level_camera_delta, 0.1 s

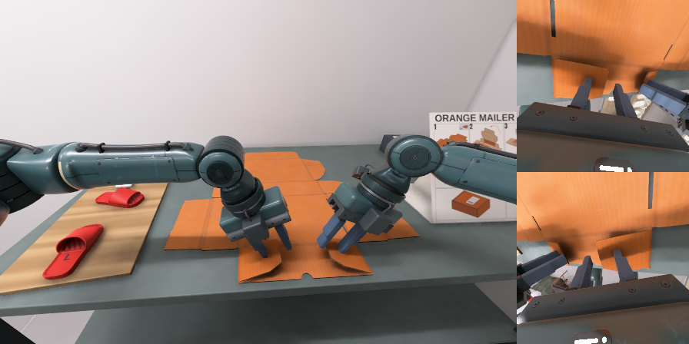R 150 314 262, -41 91 -4, 91 41 6, 40. L 32 315 255, 40 91 3, 91 -40 5, 40. Base. Head 1 30. Camera 358, 0 50 87, 100 0 0

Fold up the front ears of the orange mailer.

R496513499500500500500 L504513500500500500499 B500500500
